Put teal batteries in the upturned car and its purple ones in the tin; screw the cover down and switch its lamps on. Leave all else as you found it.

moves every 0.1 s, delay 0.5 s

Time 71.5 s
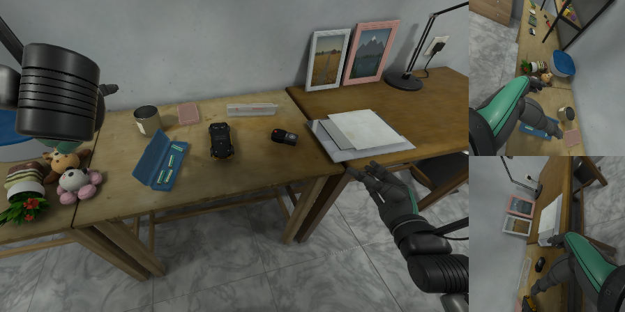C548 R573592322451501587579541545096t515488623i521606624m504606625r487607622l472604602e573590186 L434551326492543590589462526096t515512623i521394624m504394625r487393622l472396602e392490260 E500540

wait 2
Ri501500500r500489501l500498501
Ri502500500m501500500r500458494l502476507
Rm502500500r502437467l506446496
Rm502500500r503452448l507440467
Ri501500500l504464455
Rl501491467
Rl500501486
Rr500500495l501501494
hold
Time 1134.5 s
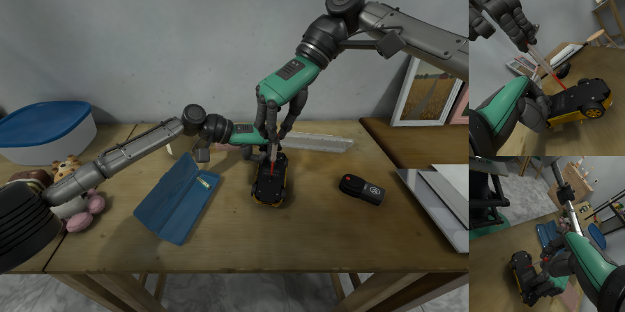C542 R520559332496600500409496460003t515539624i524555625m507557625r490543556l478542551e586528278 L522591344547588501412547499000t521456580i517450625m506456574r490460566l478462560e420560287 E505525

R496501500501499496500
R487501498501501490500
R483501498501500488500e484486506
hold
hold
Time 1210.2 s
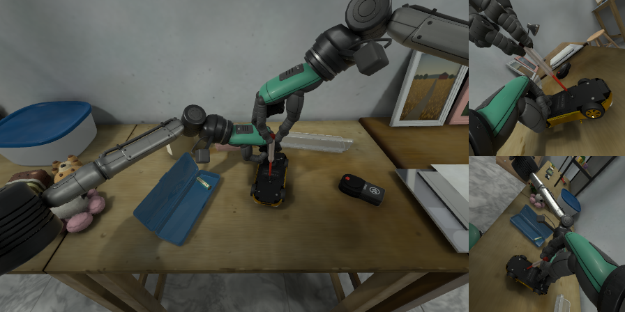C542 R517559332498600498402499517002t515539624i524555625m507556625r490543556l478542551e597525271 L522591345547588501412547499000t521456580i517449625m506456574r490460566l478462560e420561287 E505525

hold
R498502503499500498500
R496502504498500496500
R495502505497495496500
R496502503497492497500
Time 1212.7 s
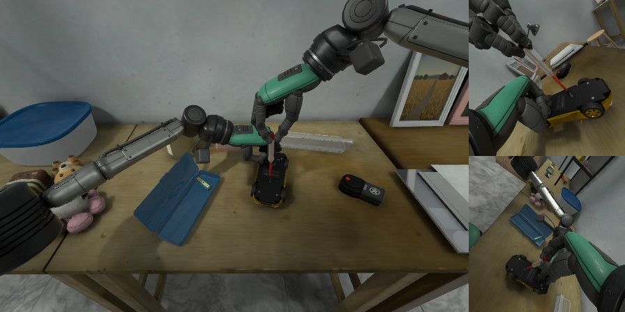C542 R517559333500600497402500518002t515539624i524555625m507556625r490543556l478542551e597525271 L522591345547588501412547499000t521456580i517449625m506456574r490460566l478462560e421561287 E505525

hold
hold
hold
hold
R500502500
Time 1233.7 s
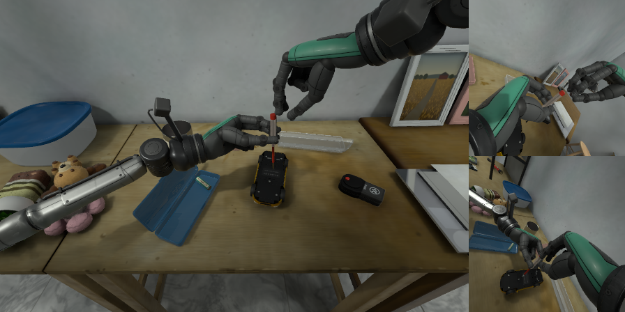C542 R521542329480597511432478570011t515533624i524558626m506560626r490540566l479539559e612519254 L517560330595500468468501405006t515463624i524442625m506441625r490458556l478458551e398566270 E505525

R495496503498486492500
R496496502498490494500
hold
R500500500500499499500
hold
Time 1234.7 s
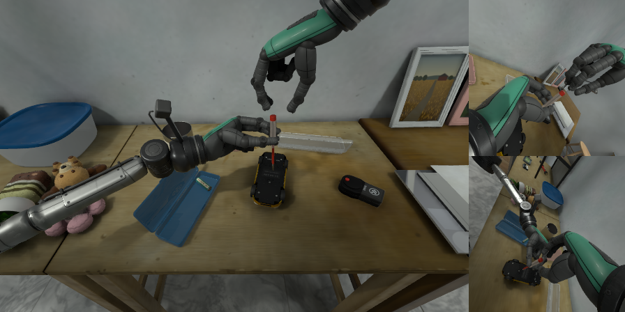C542 R518541331500600500408500540026t515526624i524567625m507567625r490540566l479539560e598515267 L517560330595500468468500405006t515463624i524442625m506441625r490458556l478458551e398567270 E505525

R494508503496500493500
R494511503496500493500
R496511502497500495500
R499512500498500497500
R501512499
R502512499
R501511499
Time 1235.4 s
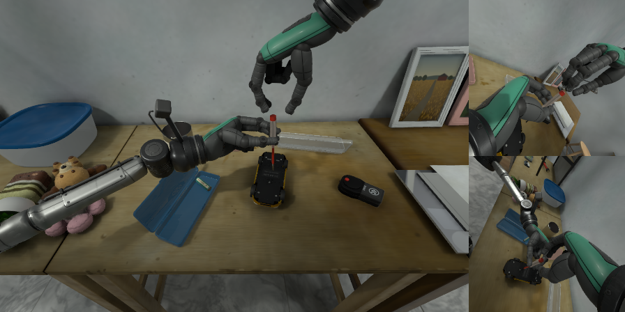C542 R517542332504600497409505540026t515526624i524567625m507567625r490540566l479539560e596515269 L517560330595500468468501405006t515463624i524442625m506441625r490458556l478458551e398567270 E505525

R500507499 Lt500490497r500499500
hold
hold
hold
Rt500505500i500495500m500494500
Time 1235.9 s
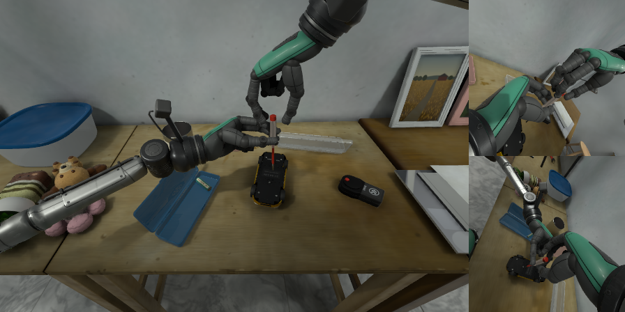C542 R517548332509599494409511540026t515526624i524567625m507567625r490540566l479539560e594516271 L517560330595500468468500405006t515463624i524442625m506441625r490458556l478458551e398567270 E505525

hold
Rt500505500i500495500m500494500
Rt500504500i500495500m500494500
Rt500504500i500495500m500494500
Rt500504500i500495500m500494500
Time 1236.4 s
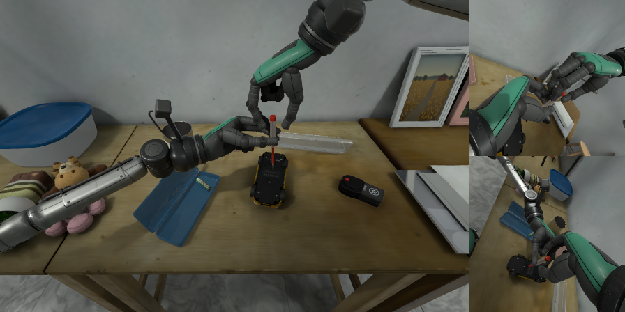C542 R517550332509599494409511540026t515526624i524567625m507567625r490540566l479539560e595517271 L517560330595500468468501405006t515463624i524442625m506441625r490457556l478458551e398567270 E505525

Rt500505500i500495500m500494500
Rt500501500i500494500m500499499
Rt500504498i499498499m499498498
Rt500509497i499497498m499496498r500500498l500500498
Rt501511497i499497498r500500497l501500497
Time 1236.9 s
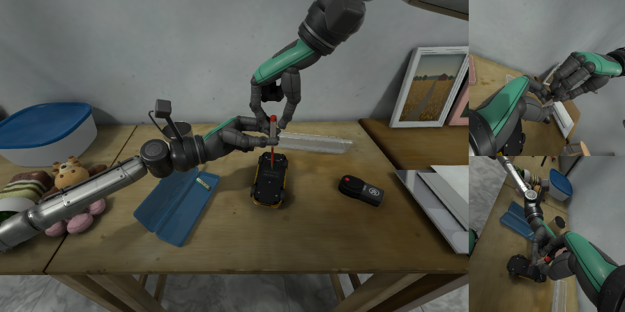C542 R517550332509599494409511540010t515533624i524559626m507558626r490540566l479539560e595517271 L517560330595500468468500405005t514462624i524442625m506441625r490457556l478458551e398567270 E505525

Rt501509497i499495498r500500497
Ri499494498r500500497l501501497
Rr500500497
Ri498493498r500500497l500500498
Rr500500497l500500498
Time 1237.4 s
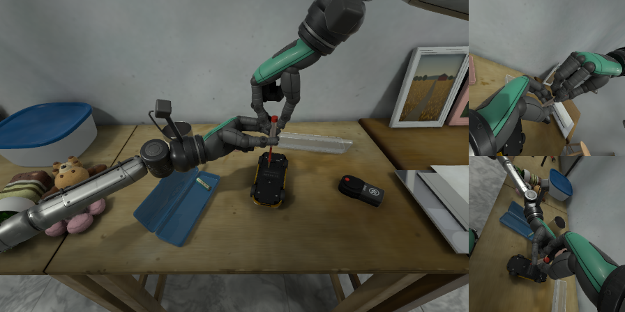C542 R517550332509599494409511540005t515535624i524557626m506554625r490540566l479539559e595517271 L517560330595500468468501405005t514462624i524442625m506442625r490457556l478458551e398567270 E505525

hold
Rr500501497l500501498
hold
Lt502490497i499505498m500504499
Rt500508498r499501499l500501499
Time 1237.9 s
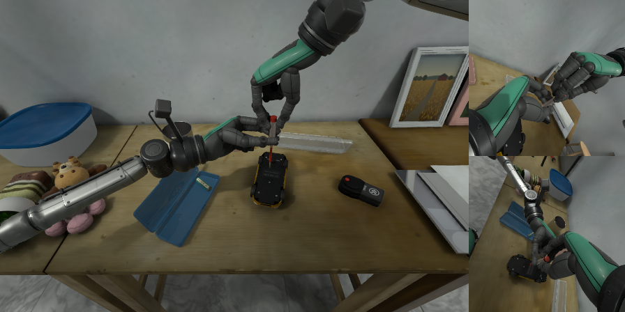C542 R517550332509599494409511540003t515537624i524557626m506553625r490540561l479540555e595517271 L517560330595500468468500405005t514462624i524443625m506442625r490457556l478458551e398567270 E505525

hold
hold
Rr500501499
hold
hold
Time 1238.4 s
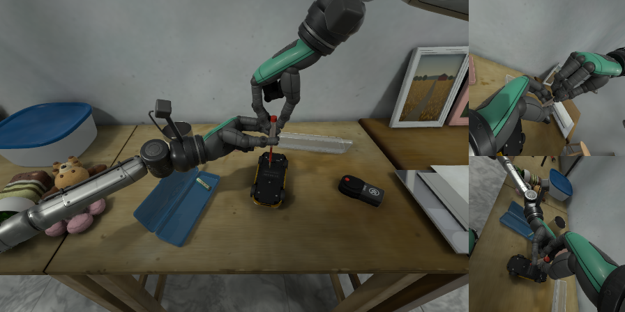C542 R517550332509599494409511540004t515536624i524557626m506553625r490541557l479541552e595517271 L517560330595500468468500405004t515462624i524443625m506442625r490457556l478458551e398567270 E505525

Lt501495498i499503499m500502499
Lt499500500i500500501m500500501
Lt500501500i500499500m500499500
Lt500501500i500498500m500498500
Lt500502499i500498499m500497499
Lt500503500i500497500m500497500
Lt500509500i500493500m500494500r500500503l501502502
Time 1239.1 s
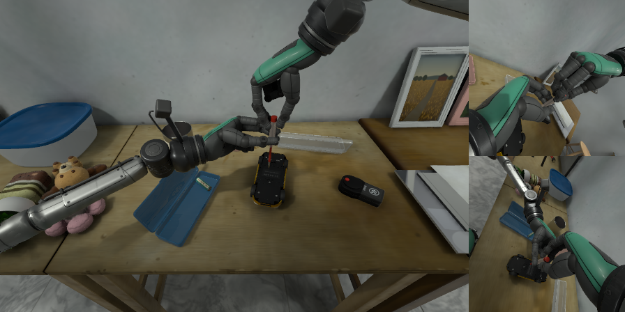C542 R517550332509599494409511540004t515536624i524557626m506553625r490542556l478541551e595517271 L517560330595500468468500405004t515462624i524443625m506442625r490457556l478458551e398567270 E505525

Lr500501504l500501503
Lr500503505l501502505
Lr500502505l500501504
Lt501500500r500500504
Lr500499503l500500502
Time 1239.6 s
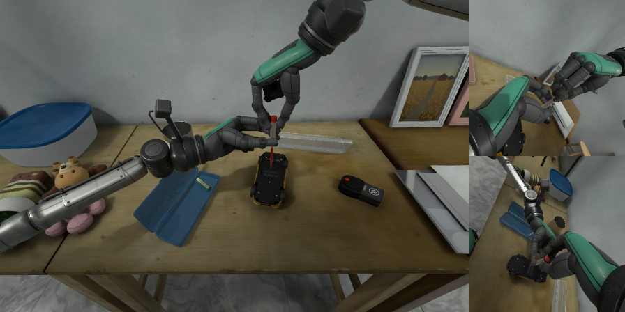C542 R517550332509599494409511540004t515536624i523557626m506553625r490542556l478541551e595517271 L517560330595500468468500405011t514465624i524440625m506439625r490457556l478458551e398567270 E505525

Lr500500502
Ll501500502
Lr500501501
hold
Lr500500501l500501501
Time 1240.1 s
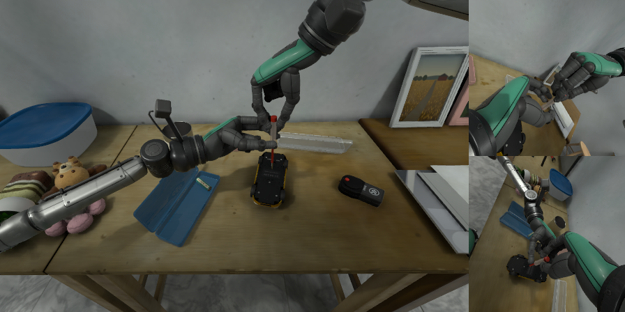C542 R517550332509599494409511540004t515536624i523557626m506553625r490542556l478541551e595517271 L517560330595500468468500405024t515473624i524434625m506434625r490460563l478460557e398567270 E505525

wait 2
L485500504
Ri499493497m500499500r500501500 L470499509
R500500500 L460499512
L464499511
L477500507
Rt502508498m500497499 L491499503
hold
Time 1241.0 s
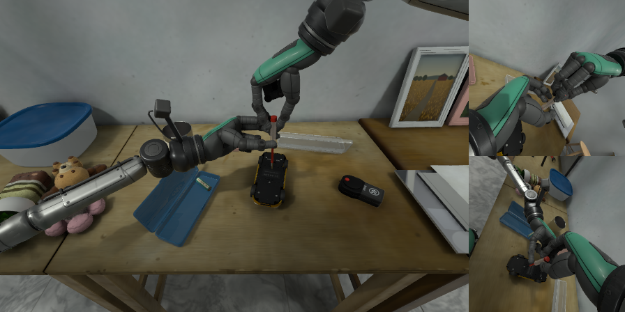C542 R517550332509599494409511540004t515536624i523557626m506553625r490542556l478541551e594517271 L516560331595500468468501405024t515473624i524434625m506434625r490460566l479461560e398567269 E505525

hold
hold
Lt504498500i501496501m500499500
Lt527487498i502477501m501487504r500501505l500500501
Lt546468486i503450492m500465504r498491534l500500514
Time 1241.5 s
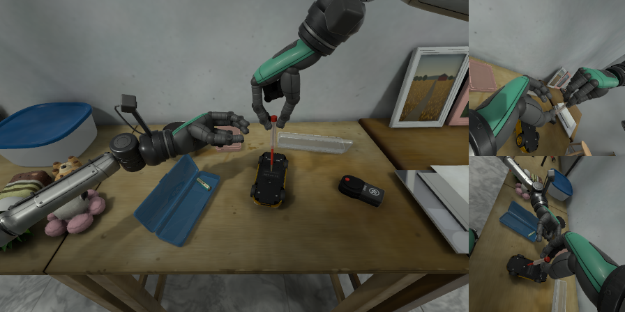C542 R517550332509599494409511540003t514536624i524556625m506554626r490543556l478541551e595517271 L502560335595501468468500405024t515473624i524434625m506434625r490460566l479461560e393568264 E505525

Rt503509497 Lt544451469i502440479m499434491r493449553l493477540
Lt519444458i500455476m498435478r493404528l481434535
Lt495454463i500477484r495414498l481421508
Lt491475479i500490492m499484488r499454482l488448488
Lt494493495i499500501m499497497l498483489
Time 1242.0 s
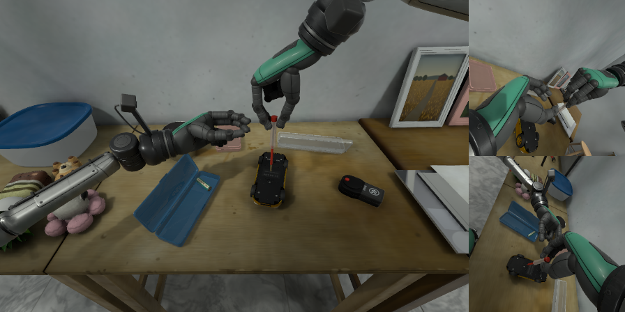C542 R517550332509599494409511540003t514536624i524556625m506553626r490543556l478541551e595517271 L502560335595500468468500405029t534465624i525417626m506425628r490461571l479462561e393568264 E505525

Lt499508507i493523517m499522514r501506505l500499499
Lt494521513i490555527m499569515r502547517l502518510
Lt482534512i493576519m501595481r506587495l511560507
Lt470541501i498566505m503573453r506582456l516573477
Lt471536495i501537497m502530455r504544451l513551461
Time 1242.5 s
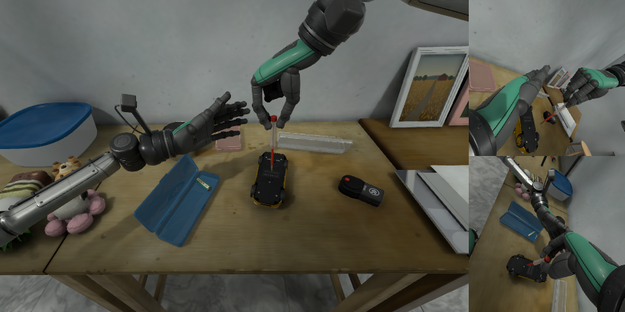C542 R517550332509599494409511540003t515537624i524556625m506553626r490543556l478541551e595517271 L502560335595500468468500405028t561399574i527360601m505352608r483362605l460384592e394568264 E505525

Lt481521492l508516468
Lt492509496i500504499m500501494r501501493l503502488
Lt497502498r500500495l501500494
L500502503506502502500t498502499
L500504510516506507500r500499497l500499497e511503512
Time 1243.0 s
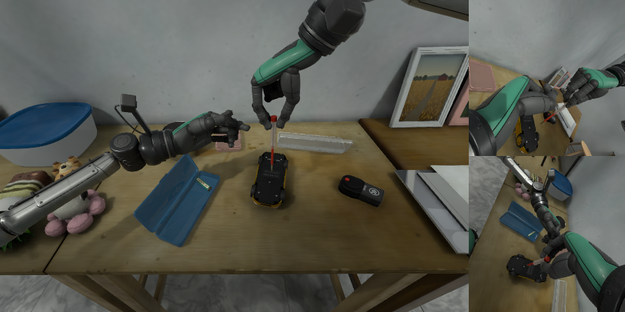C542 R517550332509599494409511540003t515537624i524556625m506553626r490543556l478541551e595517271 L502560335595500468468500405000t536439587i517444627m506455586r489458585l472456584e393568264 E505525

Re501497499 L500506516524509510500t499501498e518502519
L501506517527511512500t499500499
L501506516527511512500t499500499
Rt503508498m500497498 L501507515527511512500
R500499499 L503508514527510512500
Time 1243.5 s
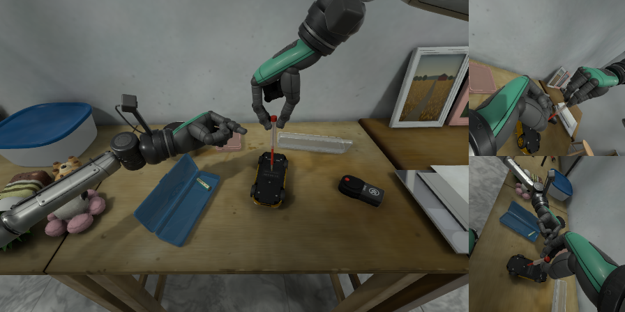C542 R517550332509599494409511540003t515537624i524556625m506553626r490543556l478541551e595517271 L502561336594504466466505406000t523456582i517451625m506457574r490460567l478462561e394568265 E505525

L505508513528510512500
L508509510528510512500
L512511506527510512500e516490515
L516514502527510512500e514491513
L521515499527511512500e514493510
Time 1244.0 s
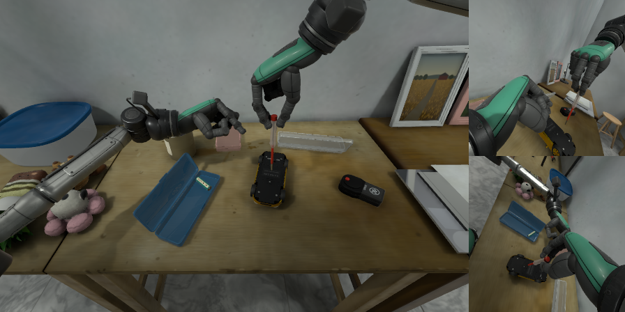C542 R517550332509599494409511540003t515536624i524556625m506553626r490543556l478541551e595516271 L502566344583539459445537425000t521456580i517452625m506457574r490460566l477461560e405568274 E505525

L524517496528511512500
L526517494528510511500
L525519493526509511500
L524520492522508510500
L520521493516506507500
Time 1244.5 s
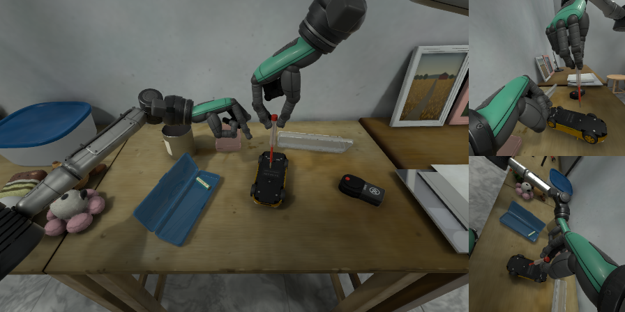C542 R517550332509599494409511540003t516536624i524556625m506553625r490543556l478541551e595516270 L507573348565571473426553459000t521456580i517452625m506457574r490460566l477461560e414564282 E505525

L515520494
L508516496
L503508497500500500500
hold
hold
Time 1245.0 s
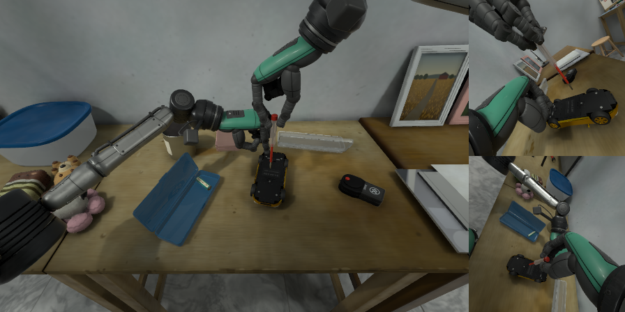C542 R517550332509599494409511540003t516536624i524556625m506553625r490543556l478541551e595516271 L519583346548587498413548496000t521456580i517452625m506457574r490460566l477461560e421563285 E505525

hold
Rt502510496i498493497
Rt502513496i498491497m500497499
Rm500496498
hold
hold
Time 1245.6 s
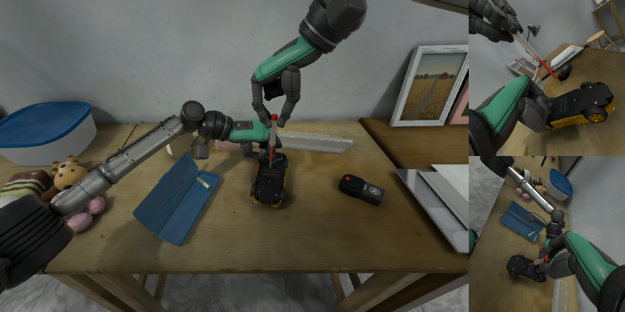C542 R517550332509599494409511540003t516536624i524556625m506553625r490543556l478541551e595516271 L522588344547588501412547499000t521456580i517452625m506457574r490460566l477461560e423566285 E505525

L500505500
L500509500
L500510500
L500508500e499500500
L500508500
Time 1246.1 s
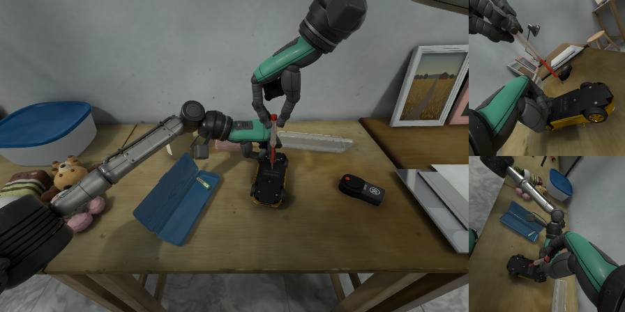C542 R517550332509599494409511540003t515537624i524556626m506553625r490543556l478541551e595516270 L522588344547588501412547499000t521456580i517452625m506457574r490460566l477461560e423566285 E505525

L500510500i500501500
hold
Ri497490496
Li500502499
hold
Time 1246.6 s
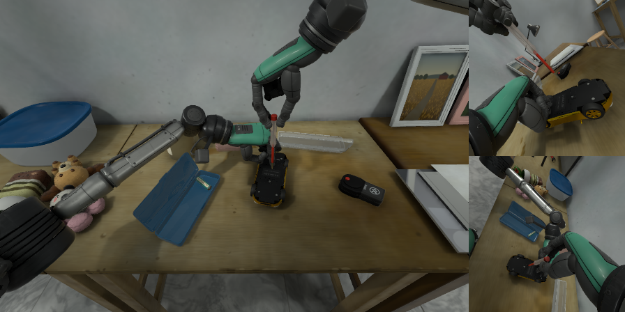C542 R517550332509599494409511540003t515537624i524556626m506553625r490543556l478541551e595516271 L522591345548588501412548499000t521456580i517451625m506457574r490460566l477461560e423567285 E505525

hold
R502508501501500502500 Li500500501
R504517501503500503500
R505522501503500504500 Li500502499
R504520501502500503500 L501510500
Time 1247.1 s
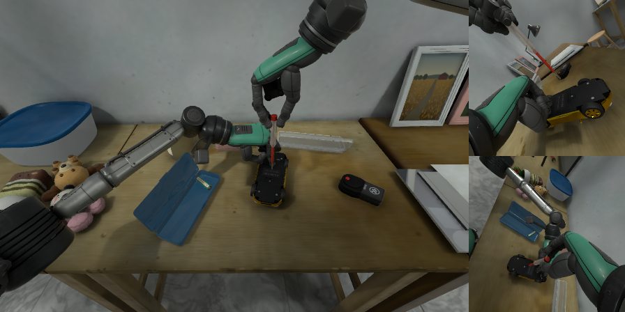C542 R517550332509599494409511540003t515537624i523556626m506553625r490543556l478541551e595516271 L522591345548588501412548499000t521456580i517451625m506457574r490460566l477461560e423566285 E505525

R503516501501500502500
R501512501 Li501504499
R501507501
Li501504499
Li501505498
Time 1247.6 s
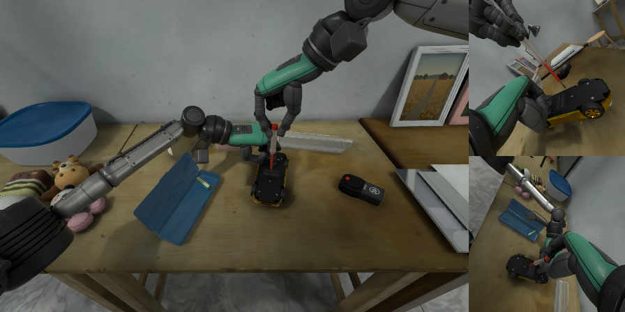C542 R518556332505600498409506540003t515537624i523556626m506553625r490543556l478541551e598519269 L522591345548588501412548499000t521456580i517450625m506457574r490460566l477461560e423566285 E505525

hold
R500500501m500497499
Li500504499
Li500506498
R501501503 Li500504499
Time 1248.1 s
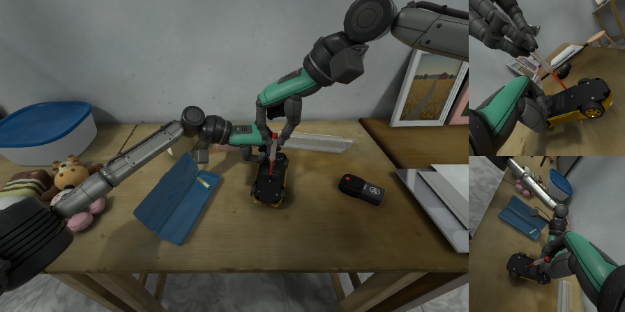C542 R518560332504600498409505540003t515537624i523556626m506553625r490543556l478541551e600522268 L522591345548587501413548499000t521456580i517451625m506457574r490460566l477461560e423566285 E505525

Li501506498
Li501506498
R500500501
Li501506498
hold
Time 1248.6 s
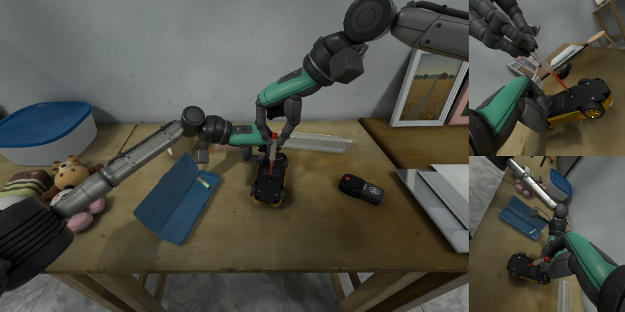C542 R518560332504600498409505540003t515537624i523556626m506553626r490543556l478541551e600522269 L522591345548587501413548499000t521456580i517451625m506457574r490460566l477461560e423566285 E505525

hold
R500501501
hold
R500502501 Li501506498
R500502501
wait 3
R501501501500491500500
R501501501500483500500e493503506
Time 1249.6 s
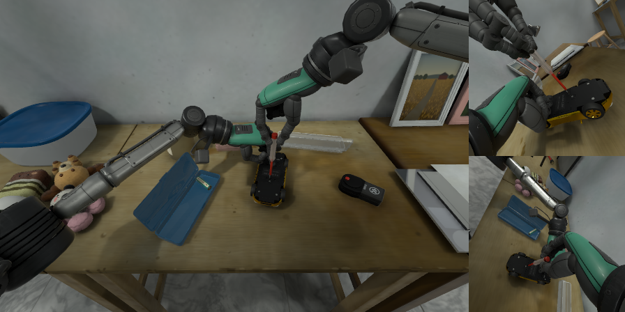C542 R518560332504600498409505540003t515537624i523556626m506553626r490543556l478541551e599522269 L522591345548588501412548499000t521456580i517452625m506457574r490460566l477461560e423566285 E505525

R500501502500480500500 Li501507498
R500501501500484500500t502514495i498489496
R501502501499490500500t502513496i498490496
hold
R500500501
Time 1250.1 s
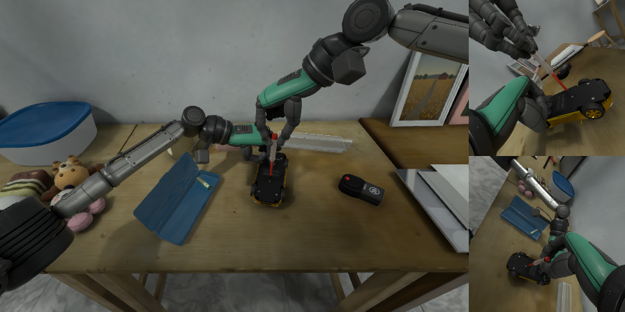C542 R518561332505600499406505533003t515537624i523556626m506553626r490543556l478541551e599523269 L522591345548588501412548499000t521456580i517452625m506457574r490460566l477461560e423566285 E505525

R500500501 Li501507497
hold
Li501508497
Li501506498
Li501507497
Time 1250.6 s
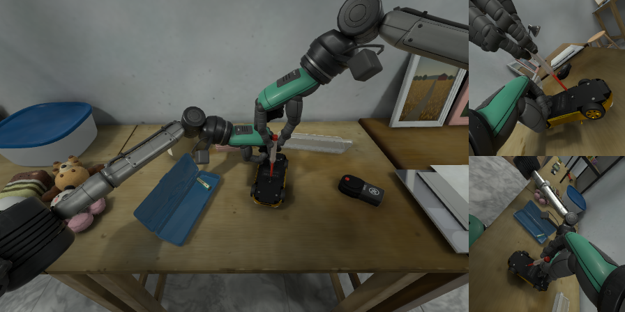C542 R518561332505600499401505514003t515537624i523557626m506553626r490543556l478541551e596525272 L522591345548587501413548499000t521456580i517452625m506457574r490460566l477461560e423567285 E505525

Li501508497
hold
hold
hold
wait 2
R499501502
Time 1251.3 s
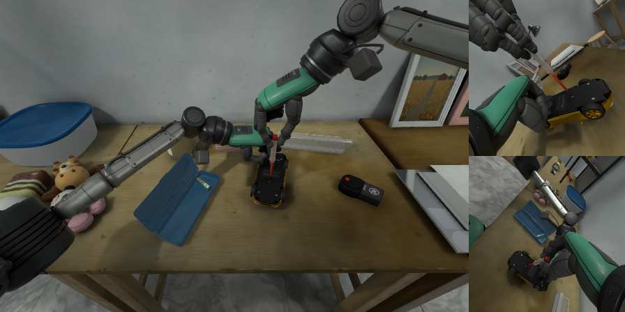C542 R518561333505600499401505514003t515537624i523557626m506553626r490543556l478541551e596525272 L522591345548587501413548499000t521456580i517452625m506457574r490460566l477461560e423567285 E505525

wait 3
Li501507497
hold
R500500500 Li501505498
Li501507497
R500501501
hold
R500502501
